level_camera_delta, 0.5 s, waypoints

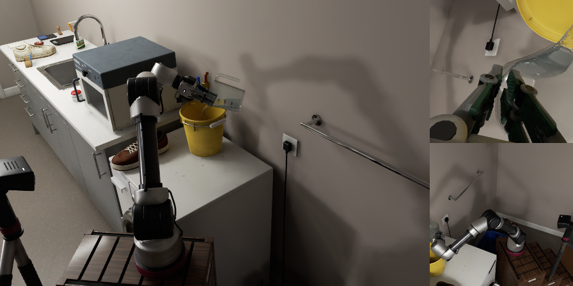R -56 766 1535, 87 44 -21, 25 -2 97, 10. Camera 1089, -3 54 84, 100 5 0

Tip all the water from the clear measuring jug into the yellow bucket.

R484496515495500482490
